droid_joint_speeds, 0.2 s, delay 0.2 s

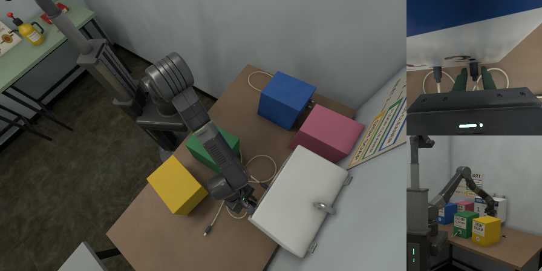R joints 45 52 70 28 36 -32, 531 -469 116, 48 -10 -87, -49 -86 -17, 29. Torso joints 488. Base. Camera 486 -545 946, -21 39 -90, 97 15 -17

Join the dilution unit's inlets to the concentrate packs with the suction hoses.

[0.04, -0.24, 0.26, -0.32, -0.18, 0.59, 0.73, 0.000, 0.000, 0.000, 0.00]
